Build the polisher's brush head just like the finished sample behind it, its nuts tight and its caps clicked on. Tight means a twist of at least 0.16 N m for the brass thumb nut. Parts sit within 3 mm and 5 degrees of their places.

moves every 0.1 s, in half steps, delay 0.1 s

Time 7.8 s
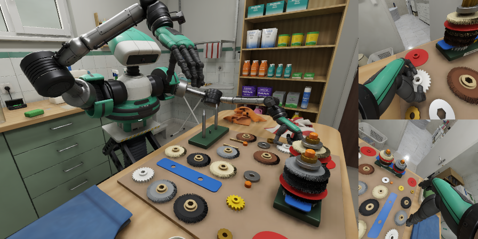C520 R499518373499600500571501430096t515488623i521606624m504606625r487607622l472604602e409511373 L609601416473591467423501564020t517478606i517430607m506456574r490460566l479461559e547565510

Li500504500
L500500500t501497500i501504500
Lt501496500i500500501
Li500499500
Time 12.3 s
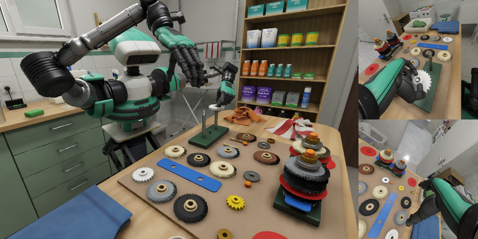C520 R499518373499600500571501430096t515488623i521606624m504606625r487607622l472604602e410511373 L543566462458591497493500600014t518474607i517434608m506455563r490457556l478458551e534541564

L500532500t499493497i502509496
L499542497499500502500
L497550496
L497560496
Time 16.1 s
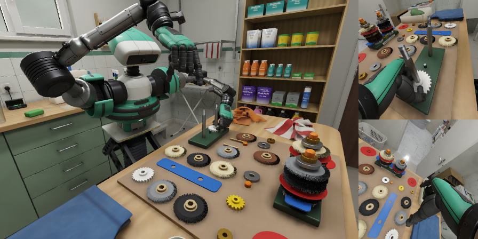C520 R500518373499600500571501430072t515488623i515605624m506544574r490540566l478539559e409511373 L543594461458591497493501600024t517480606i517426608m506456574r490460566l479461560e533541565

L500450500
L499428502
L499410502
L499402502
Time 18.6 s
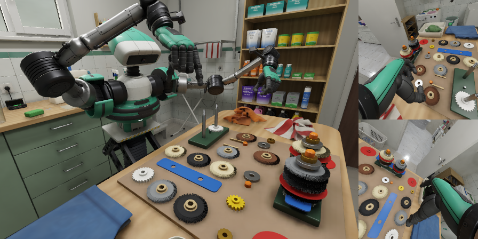C520 R500518373499600501571501430072t515488623i515605624m506544574r490540566l478539559e410511373 L584548443458591497494500600024t517480606i517426608m506456574r490460566l479461560e551546515

R509508516513496493500
R512510523521496491500e496508495
R516512529527496488500e494510494
R516510536534494484500e490514492
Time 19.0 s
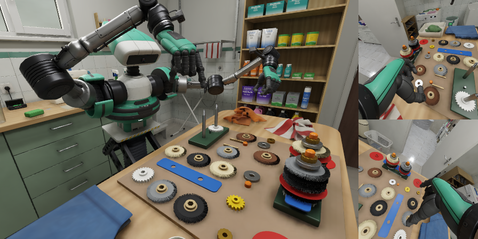C520 R503520379506599515573506432072t515488623i515605624m506544574r490540566l478539559e409513372 L585548443458591497494500600024t517480606i517426608m506456574r490460566l479461560e551546515

R520508543542494482500e492526489
R520502550550496480500e492526489
R520496555557498479500e488528489
R516484557564498478500e488530489
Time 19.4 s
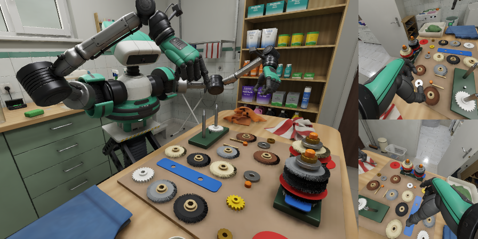C520 R507521388516589543576517438072t515488623i515605624m506544574r490540566l478539559e407517370 L584548443458591497494500600024t517480606i517426608m506456574r490460566l479461560e551546515

R512472557573500479500e483532489
R509458553582502479500e482536488
R506442542589506480500e481538489
R501428528597508482500e478540490
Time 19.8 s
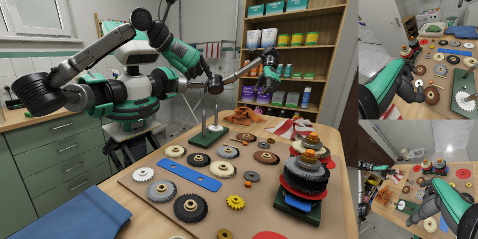C520 R510511403529543585580539454072t515488623i515605624m506544574r490540566l478539559e403526367 L584548443458591497494500600024t517480606i517426608m506456574r490460566l479461560e551546515

R495414509604510486500e473540492
R491406484610510488500e474544493
R486404456617512491500e469546494
R482408426623512497500e470542497
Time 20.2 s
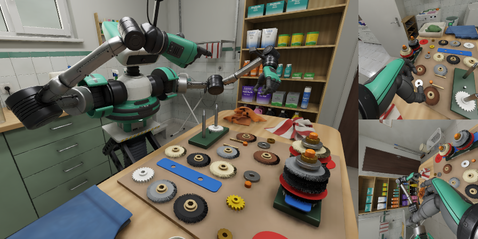C520 R509489401537470588581557486072t515488623i515605624m506544574r490540566l478539559e397534366 L585548443458591497494501600024t517480606i517426608m506456574r490460566l479461560e551546515

R481420398625510501500e466542499
R478438378629508503500e465538501
R480458375627502506500e471536502
R484476388621494508500e480530503
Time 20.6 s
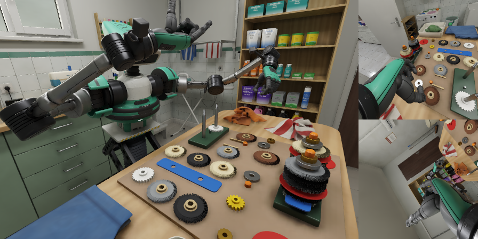C520 R506474379543418537580554527072t515488623i515605624m506544574r490540566l478539559e392540366 L584548443458591497494500600024t517480606i517426608m506456574r490460566l479461560e551546515

R492488416614484508500e490522501
R504498447607474509500e500518500
R515504472602470510500e510514499
R527512485597468515500e517510498
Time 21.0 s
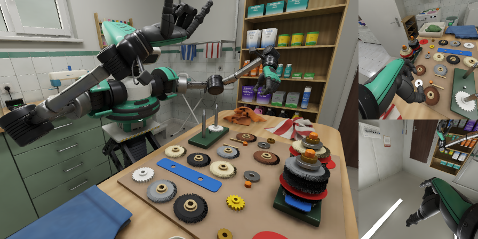C520 R506472359552421467567514573072t515488623i515605624m506544574r490540566l478539559e390545366 L584548443458591497494500600024t517480606i517426608m506456574r490460566l479461560e551546515

R536528493596466521500e522508498
R543542501595468527500e522504498
R544556511593470535500e522502498
R539576520589472545500e519500499
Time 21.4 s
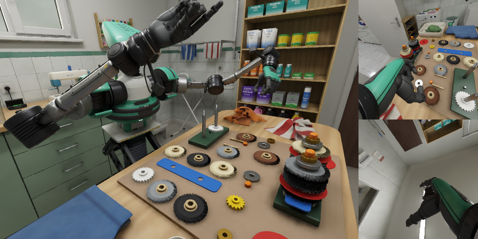C520 R516483358575468442550470581072t515488623i515605624m506544574r490540566l478539559e395545365 L584548443458591497494500600024t517480606i517426608m506456574r490460566l479461560e551546515

R524592511585480554500e507498499
R499598490574494557500
R472596473559506558500
R451592464550512558500
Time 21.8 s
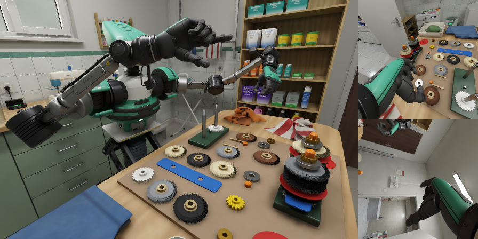C520 R518503358580524445559452565072t515488623i515605624m506544574r490540566l478539559e395545365 L585548443458591497494500600024t517480606i517426608m506456574r490460566l479461560e551546515

R438586468544514556500
R430582477545512555500e473494503
R423576490550512550500e477498504
R417576505557512550500
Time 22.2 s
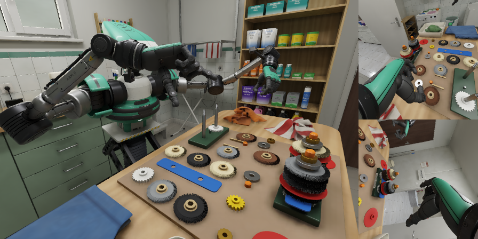C520 R502525353553574458584464541072t515488623i515605624m506544574r490540566l478539559e387543366 L584548443458591497494500600024t517480606i517426608m506456574r490460566l479461560e551546515

R411570520563512546500
R411562533567510544500
R417548539567508539500
R426534539560508536500
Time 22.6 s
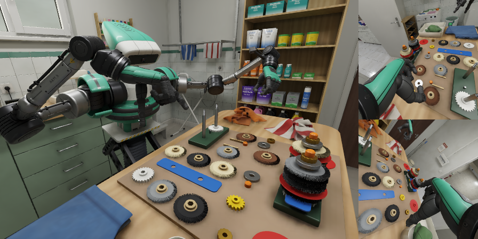C520 R482539360523597496595478521072t515488623i515605624m506544574r490540566l478539559e380543368 L584548443458591497494500600024t517480606i517426608m506456574r490460566l479461560e551546515

R433524538552508531500
R442516534545506527500
R451508530539504524500
R459502525532502520500
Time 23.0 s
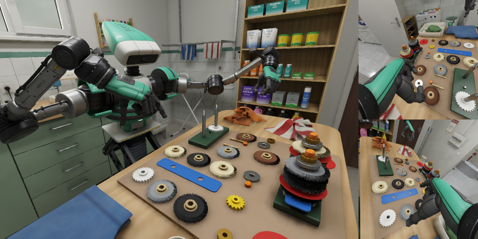C520 R470543368506597525599491511072t515488623i515605624m506544574r490540566l478539559e376543369 L584548443458591497494500600024t517480606i517426608m506456574r490460566l479461560e551546515

R467502518524502515500
R476500514517502511500
R485500510512500507500
hold
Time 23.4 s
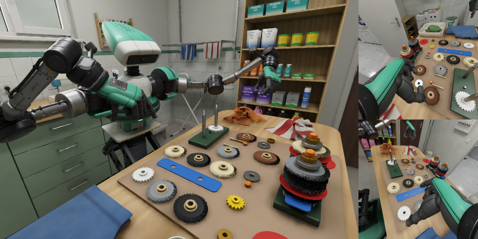C520 R463543373497591541600499509072t515488623i515605624m506544574r490540566l478539559e373543370 L584548443458591497494500600024t517480606i517426608m506456574r490460566l479461560e551546515

R497500501502500501500
hold
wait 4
R502506501500496500500t500504501i500491502
R504518502500490500500t500509502i500485502
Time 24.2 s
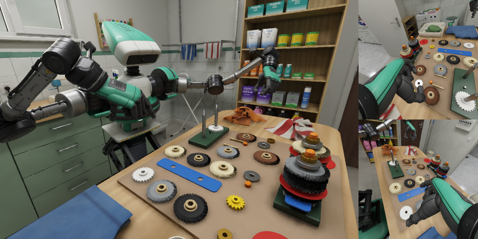C520 R463543373496591542599500510070t515489623i515603624m506544574r490540566l478539559e373543370 L584548443458591497494500600024t517480606i517426608m506456574r490460566l479461560e551546515

R505534503500482500500t500511501i500484497
R507548504500474500500t500512500i500488492
R510560503500466500500t500510496i500490485
R511568504500462500500t500510490i501490486
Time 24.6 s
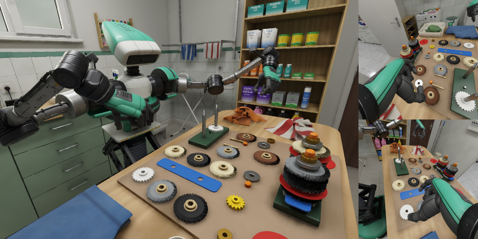C520 R464553373488591541596500528044t515504624i515583617m506544574r490540566l478539559e376547369 L584548443458591497494500600024t517480606i517426608m506456574r490460566l479461560e551546515

R511570506499462502500t500512483i500497492
R511568506499462502500t501510486i501497497
R511568506500462500500t500505497i501498498
R510568508500462500500t500507502i502489496m500500498r500500498l501500498
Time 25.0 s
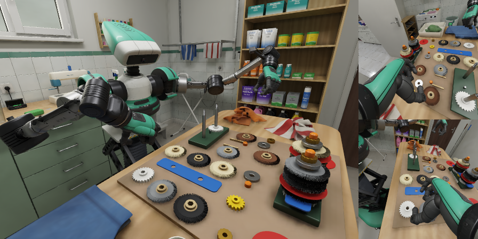C520 R466567374477590536584500554029t516516609i516577608m506544574r490540566l478539559e384553368 L584548443458591497494500600024t517480606i517426608m506456574r490460566l479461560e551546515

R510568508500462500500t500502498i500499500m501500500r500500501l501500500
R510568508500462500500t500506496i500495499m500500499r500500499l500500499
R508564507498464499500t500495498i499504502m500500501r500500501l500500501
R509554505498468499500t500498499i500502501
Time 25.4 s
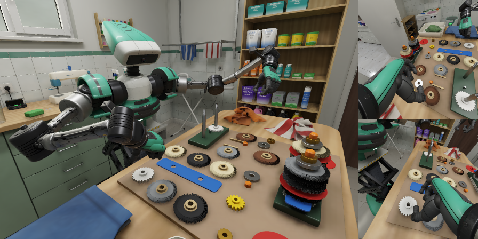C520 R467582375469591528567500575022t516520607i517571607m506544574r490540565l479539559e392559367 L585548443458591497494500600024t517480606i517426608m506456574r490460566l479461560e551546515

R505540503499478502500t500498499i499504501
R503524504499486502500
R501512503i500501500
hold
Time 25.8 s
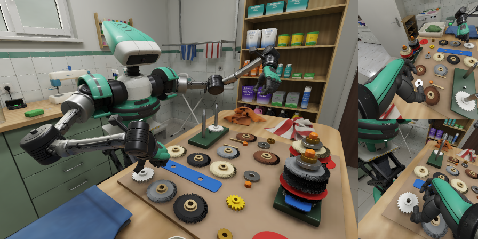C520 R468588376465591524557500582026t516519607i516575608m506544574r490540566l479539559e397561368 L585548443458591497494500600024t517480606i517426608m506456574r490460566l479461560e551546515

hold
R500498500
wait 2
R493506505
R483516511
R472528517
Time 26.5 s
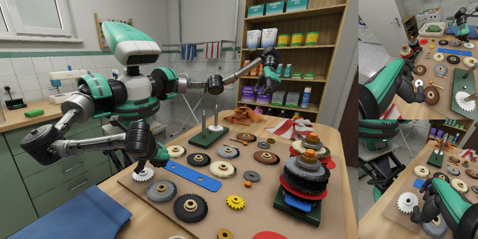C520 R467589377465591524557501582026t516519607i516575608m506544574r490540566l479539559e394561368 L585548443458591497494500600024t517480606i517426608m506456574r490460566l479461560e551546515

R469536519501500498500
R476536514
R489528508
R496516503
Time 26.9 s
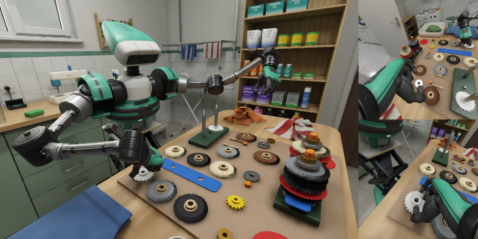C520 R462596380466591524557500582026t516519607i516575608m506544574r490540566l479539559e388563369 L584548443458591497494500600024t517480606i517426608m506456574r490460566l479461560e551546515

hold
hold
R499498502
hold
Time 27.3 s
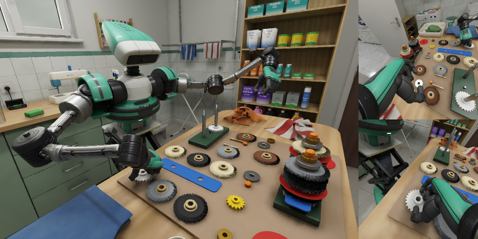C520 R461597380466591524557500582026t516519607i516575608m506544574r490540566l479539559e388563369 L584548443458591497494500600024t517480606i517426608m506456574r490460566l479461560e551546515

R500502500
R500504500
R500506500
R500506500
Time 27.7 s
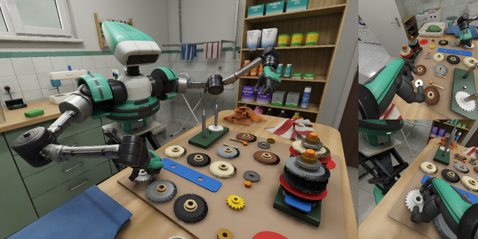C520 R462598380466591524557500582026t516519607i516575608m506544574r490540566l479539559e388564370 L584548443458591497494500600024t517480606i517426608m506456574r490460566l479461560e551546515

R500506500
R499506502
R499506502
R500506500
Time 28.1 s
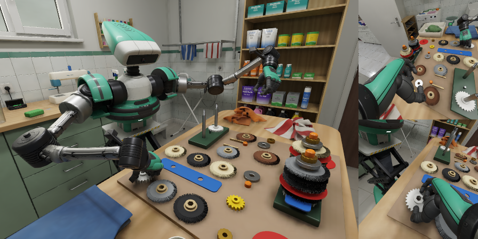C520 R461600380465591524557500582026t516519607i516575608m506544574r490540566l479539559e388564370 L584548443458591497494500600024t517480606i517426608m506456574r490460566l479461560e551546515

R500504500
R500500500
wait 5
R500498500500498500500i499501500
R501496503t500502500i500498500
Rt500505500i500495500
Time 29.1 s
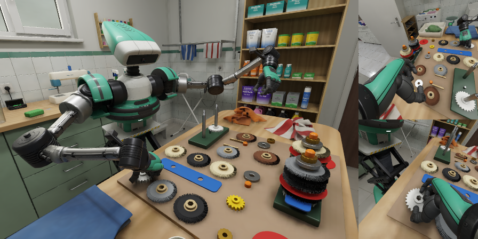C520 R462600380465591524557500582026t516518606i516575607m506544574r490540566l479539559e388564370 L584548443458591497494500600024t517480606i517426608m506456574r490460566l479461560e551546515

hold
R500500500i501495500
Ri501495500
Ri501495500
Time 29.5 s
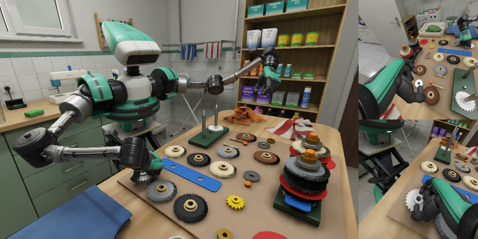C520 R462599380465591524557500582018t516523606i517570608m506544574r490540566l479539559e388564370 L584548443458591497494500600024t517480606i517426608m506456574r490460566l479461560e551546515

Rt501503500i500501500
Rt501504500
Rt501500500i500499500
Rt500501499i500495499m500500499r500500499
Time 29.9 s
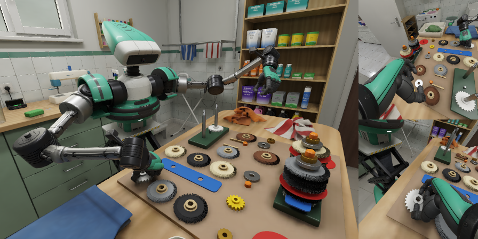C520 R462599380465591524557500582015t517526607i517569608m506544574r490540566l479539559e388564370 L584548443458591497494500600024t517480606i517426608m506456574r490460566l479461560e551546515

Rt500504498i501492498m500500497r500500497l500500497
Rt500507498i501492497
R500494500m500500497r500500497l501500497
R500484500t501508497i502492497m500500497r500500497l501501498
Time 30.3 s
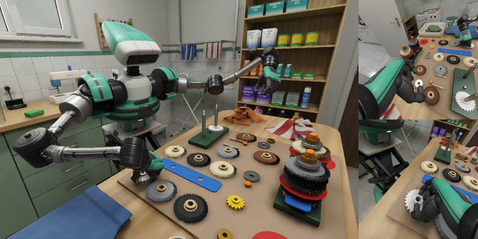C520 R462599380465591524557500582014t517525606i517566607m506544571r490540563l479539557e388564370 L584548443458591497494500600024t517480606i517426608m506456574r490460566l479461560e551546515

R501470503t501508497m500500497r500500497l501501498
R508454507m500500497r500500497l500500498
R520446513500502500500i501491497m500500497r500500497l500500498
R538446526
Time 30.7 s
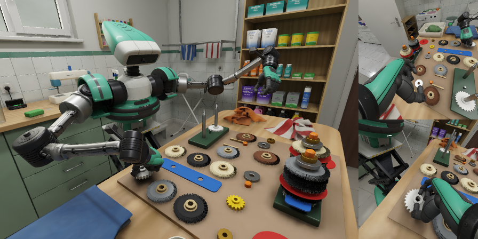C520 R463592381465591524557500582014t517526607i518566608m506544568r491540560l479540554e391563369 L584548443458591497494500600024t517480606i517426608m506456574r490460566l479461560e551546515

R555450537500502500500m500500497r500501498l500501498
R569450545500504500500
R576448549
R577446552500504500500i501491496m500501498r499501499l500501499e573482499
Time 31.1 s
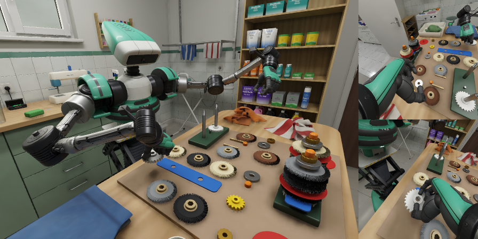C520 R475581389466591525559500581014t517526607i518566608m506544564r491541557l479541552e404562368 L584548443458591497494500600024t517480606i517426608m506456574r490460566l479461560e551546515

R574446552
R575446551501504498500
R577448552501504498500r500501499
R577446552500504500500
